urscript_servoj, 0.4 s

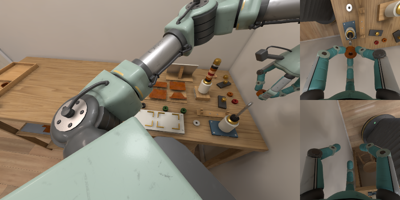R joints 107 127 -93 141 -136 132 56, 124 -491 114, 0 0 -100, 0 100 0, 56, tips 0 -36 147, 31 18 147, -31 18 147. L joints 105 12 -81 78 -126 132 85, 517 24 275, 0 0 -100, 42 91 0, 26, tips 0 23 146, 18 -10 146, -17 -9 146. Torso joints 364. Base. Head 52 51. Camera 71 57 544, 39 50 -77, 79 -61 0
servoj([1.8650, 2.2133, -1.6171, 2.4601, -2.3820, 2.3062, 0.9804]) # right
rq_move(155) # right
set_thumb([0.000, -0.036, 0.147]) # right
set_index([0.031, 0.018, 0.147]) # right
set_middle([-0.031, 0.018, 0.147]) # right
servoj([1.8318, 0.2121, -1.4139, 1.3620, -2.2043, 2.3086, 1.4836]) # left
rq_move(208) # left
set_thumb([0.000, 0.023, 0.146]) # left
set_index([0.018, -0.010, 0.146]) # left
set_middle([-0.017, -0.009, 0.146]) # left
set_torso([0.364])
set_base([0.000, 0.000, 0.0000])
set_head([0.9086, 0.8843])

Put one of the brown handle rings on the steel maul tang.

set_index([0.032, 0.018, 0.147]) # right
set_middle([-0.032, 0.018, 0.147]) # right
servoj([1.8211, 0.2006, -1.4103, 1.3584, -2.2092, 2.2977, 1.4956]) # left
rq_move(235) # left
set_thumb([0.000, 0.009, 0.140]) # left
set_index([0.003, 0.001, 0.137]) # left
set_middle([-0.003, 0.001, 0.138]) # left
set_base([0.000, 0.000, 0.0001])
